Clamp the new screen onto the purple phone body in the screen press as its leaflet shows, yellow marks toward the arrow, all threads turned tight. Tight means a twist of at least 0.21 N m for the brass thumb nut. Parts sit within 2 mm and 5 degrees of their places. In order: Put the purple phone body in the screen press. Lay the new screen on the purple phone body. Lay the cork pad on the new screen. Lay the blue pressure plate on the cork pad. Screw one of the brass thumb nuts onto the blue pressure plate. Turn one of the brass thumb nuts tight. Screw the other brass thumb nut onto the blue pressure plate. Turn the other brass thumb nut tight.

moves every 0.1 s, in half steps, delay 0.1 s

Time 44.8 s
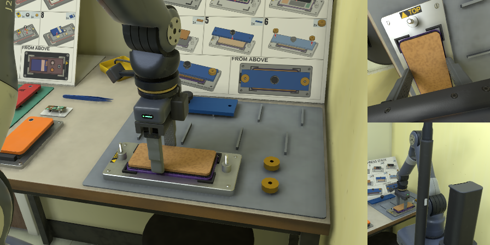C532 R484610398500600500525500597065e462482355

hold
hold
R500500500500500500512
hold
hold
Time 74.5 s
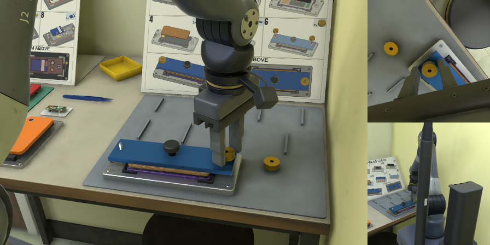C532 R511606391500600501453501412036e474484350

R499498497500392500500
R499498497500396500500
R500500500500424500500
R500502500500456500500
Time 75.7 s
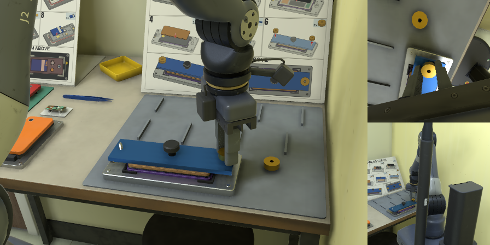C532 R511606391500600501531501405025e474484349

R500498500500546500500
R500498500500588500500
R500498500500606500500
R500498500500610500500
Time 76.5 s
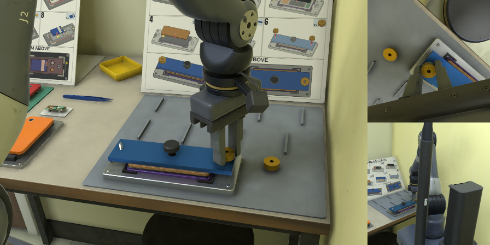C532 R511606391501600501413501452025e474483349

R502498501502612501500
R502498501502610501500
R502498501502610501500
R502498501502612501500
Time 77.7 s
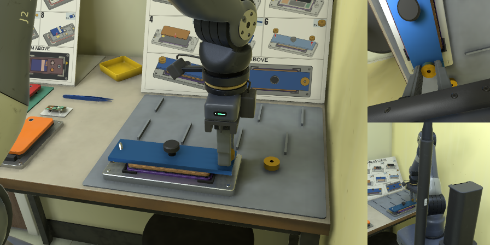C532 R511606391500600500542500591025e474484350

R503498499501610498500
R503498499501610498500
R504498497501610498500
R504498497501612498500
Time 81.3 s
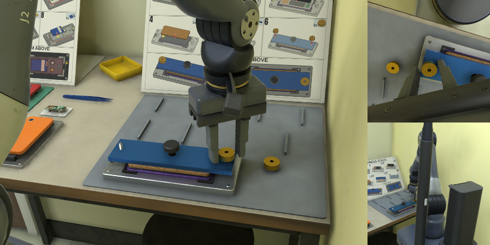C532 R511606391500600501413501450036e474483349

R500500500500392500500
R500498500500392500500
R501498498500390500500
R499500497501390498500
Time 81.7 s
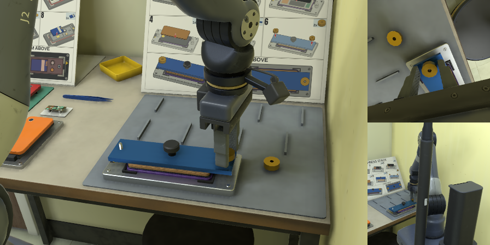C532 R511606391500600501478501403036e474484349

R498500499501396498500
R498500499498424499500
R501500498500456500500
R501500498500482500500
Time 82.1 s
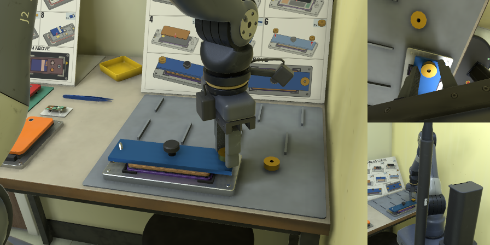C532 R511606391500600501535501406036e474484350

R501498498500496500500
hold
R498500499500500500464
R498500499
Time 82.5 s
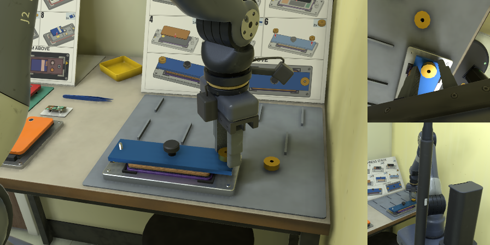C532 R511606391500600501537500407031e474484350

hold
hold
R500500500500508500500
R500500500500544500500
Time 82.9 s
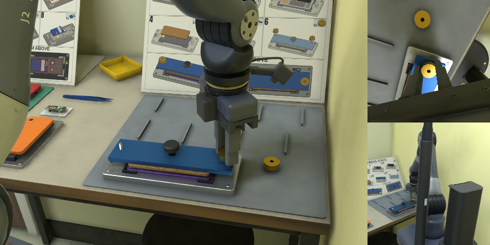C532 R511606391500600500535500406025e474484350

R500500500500584500500
R500500500500602500500
R500498500500604500500
R500498500500606500500
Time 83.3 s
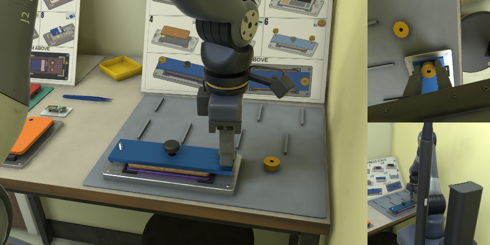C532 R511606391500600501467501406025e474484350

R500498500500608500500
R500498500500606500500
R500498500500604500500
R502498501500606500500
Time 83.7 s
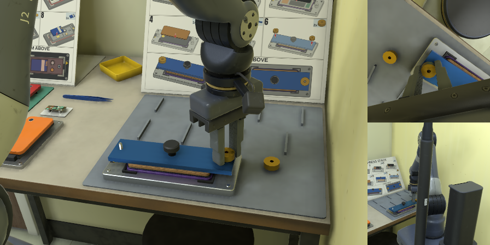C532 R511606391500600501409501458025e474484350

R502498501500604500500
R502498501502606501500
R502498501500606500500
R502498501500604500500
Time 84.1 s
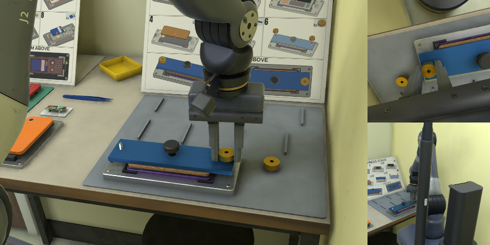C532 R511606391500600501406500535025e474484350

R502498501501606498500
R502498501501606498500
R502498501501604498500
R503498502501604498500
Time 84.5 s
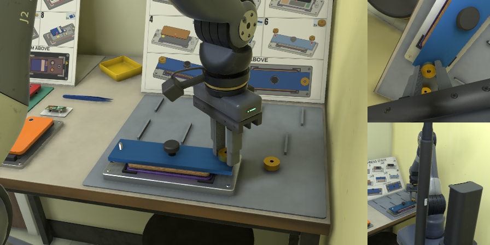C532 R511606391501600501460500591025e474484350

R504498500501604498500
R504498500501608498500
R503498499500606500500
R503498499500606500500
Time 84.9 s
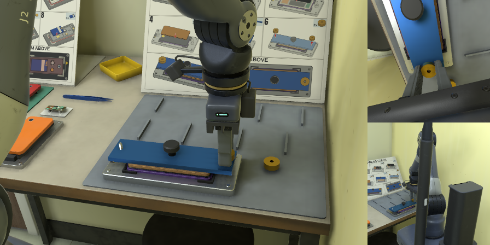C532 R511606391501600501537499593025e474484350

R503498499500604500500
R503498499500606500500
R503498499500606500500
R503498499500604500500
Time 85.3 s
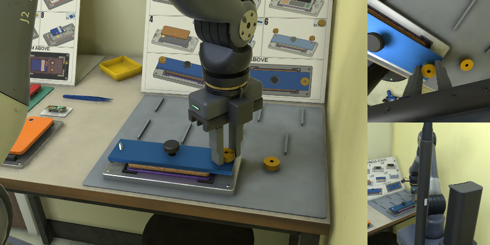C532 R511606391500600501592499540025e474484350

R503498499500606500500
R501498498500606500500
R501498498500600500500
R501498498500560500500
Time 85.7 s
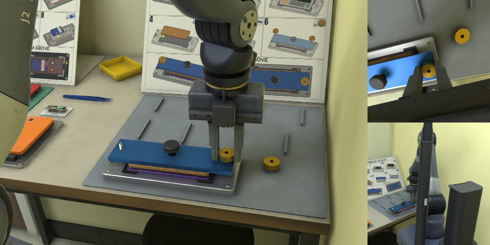C532 R511606391500600501593500464025e474484350

R501498498500522500500
hold
hold
R501498498500498500511
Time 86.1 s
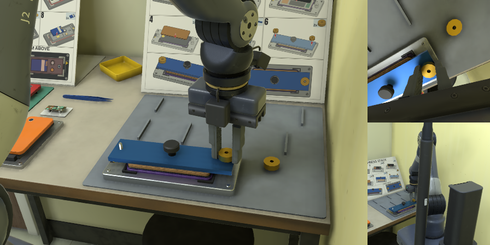C532 R511606391500600501589500455025e474484350

hold
hold
hold
R498498499500494500500
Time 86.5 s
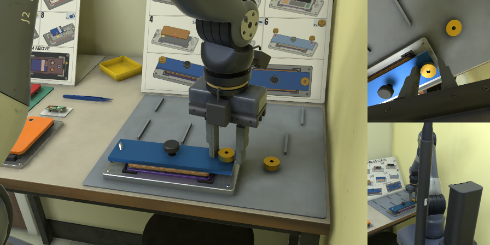C532 R511606391500600500589500455036e474484350

R498498499500458500500
R499500497500420500500
R501500498500402500500
R501500498500398500500
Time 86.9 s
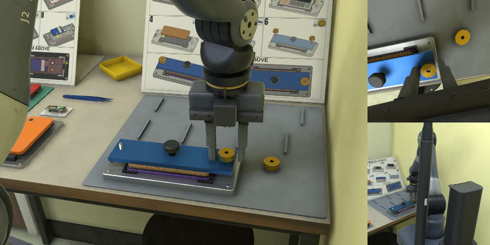C532 R511606391501600500600499504036e474484350

R500498500500400500500
R498498499500400500500
R498498499501400498500
R499500497500398500500
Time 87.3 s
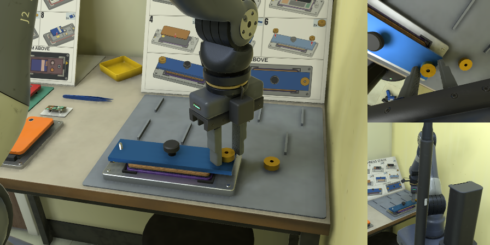C532 R511606391501600501570499572036e473484350

R501500498500398500500
R500500500500398500500
R498498499500400500500
R498498499500400500500
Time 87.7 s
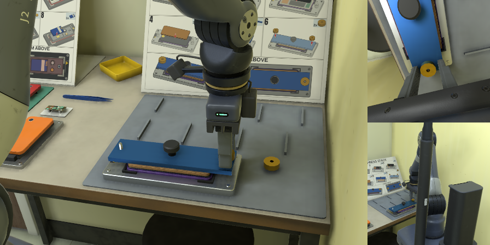C532 R511606391501600501500499600036e473484350

R501500498500400500500
R501500498500398500500
R501498498500400500500
R500498500500400500500
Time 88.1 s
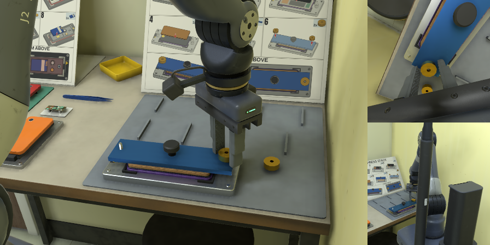C532 R511606391501600501432499573036e474484349

R500500500500398500500
R498500499500398500500
R499500497501398498500
R499498497501404498500
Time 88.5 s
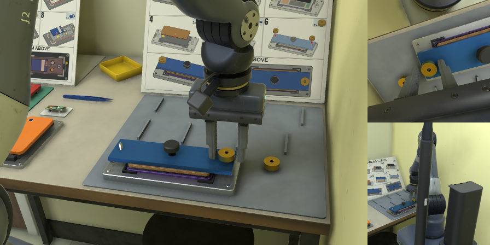C532 R511606391500600502400500505036e474484349

R499500497498430499500
R500500500498458499500
R500500500500482500500
hold
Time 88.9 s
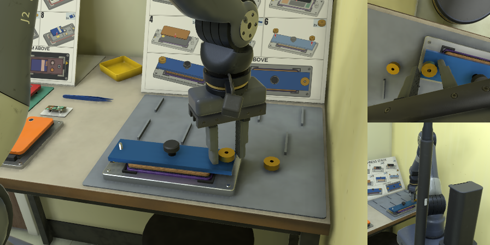C532 R511606391500600501405501469036e474484350

hold
R499500497500500500464
hold
hold
R500498500
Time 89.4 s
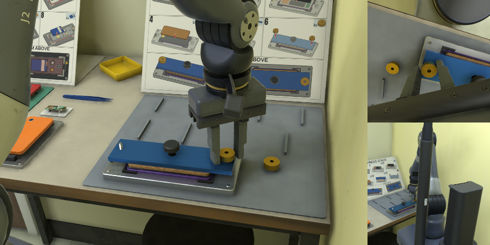C532 R511606391500600501405501469026e474484350

R502498501500506500500
R502498501500542500500
R502498501501582498500
R502498501500600500500
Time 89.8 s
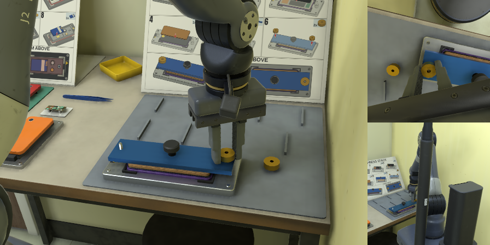C532 R511606391500600501401500490025e474484350

R502498501500604500500
R502498501501604498500
R502498501500604500500
R502498501500604500500
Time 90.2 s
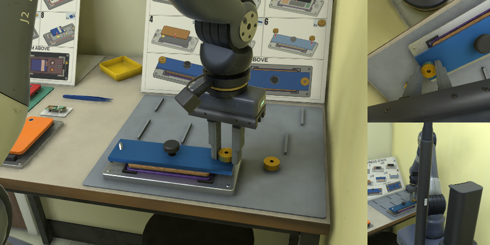C532 R511606391500600501421500561025e474484350

R502498501501604498500
R503498499501604498500
R503498499500606500500
R503498499500604500500
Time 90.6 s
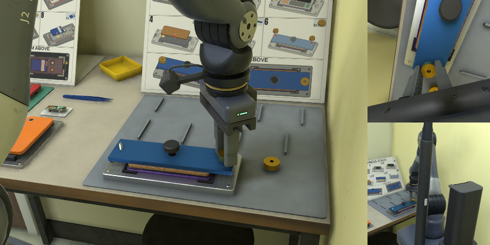C532 R511607391501600501486499599025e474484350

R503498499501604498500
R503498499500602500500
R503498499500602500500
R503498499500588500500
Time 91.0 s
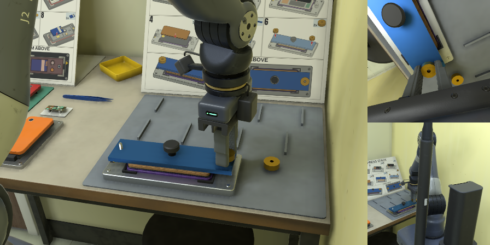C532 R511607391500600501560499580025e474484350

R503498499500574500500
R503498499500566500500
R503498499500566500500
R503498499500566500500
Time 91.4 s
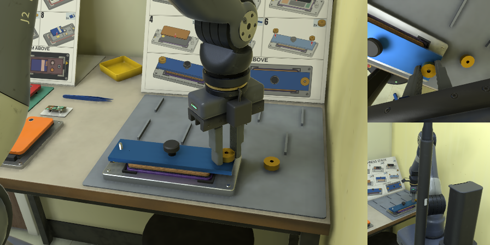C532 R511607391500600501593499538025e474484350

R503498499500562500500
R503498499501540498500
R503498499501518498500
hold
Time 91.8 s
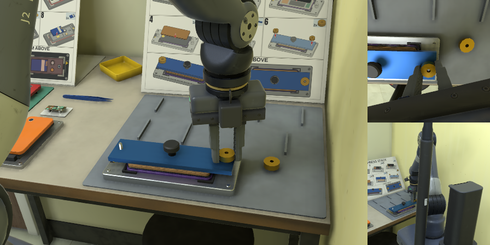C532 R511607391501600501600499505026e474484350

hold
R502498501500504500513
hold
hold
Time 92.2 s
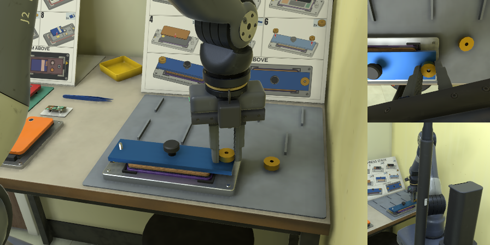C532 R511606391500600500600500503033e474484350

hold
hold
hold
R501482498500498500500
R501466498500492500500
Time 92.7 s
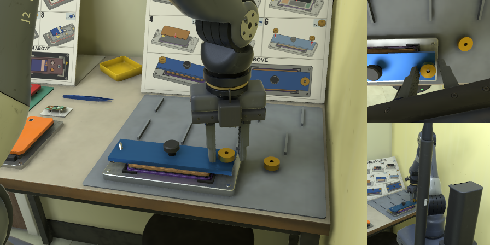C532 R511606391500600500600500503039e473483349

R504466500500472500500
R512476502502448501500
R519488503502424501500
R523494504503404499500
